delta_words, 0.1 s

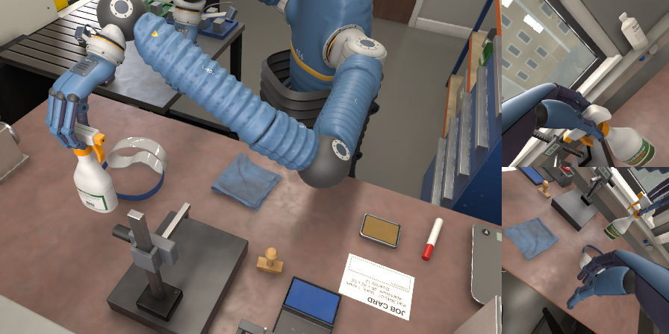R -121 566 837, 12 96 24, -41 27 -87, 39, tips 15 15 144, 23 68 142, 6 68 142, -10 69 138. L -299 486 523, -14 95 -27, 43 31 85, 25, tips 16 -15 145, 24 -55 142, 6 -55 142, -11 -55 138. Camera 769, 3 73 69, 100 -4 0

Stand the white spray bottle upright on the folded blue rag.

R left 1 down 1 tipaway 0 open 1t500499500i500501499m500500501r500500500 L right 40 up 25 away 18 cw 4 close 15t502460497i496521490m499512494r500506498
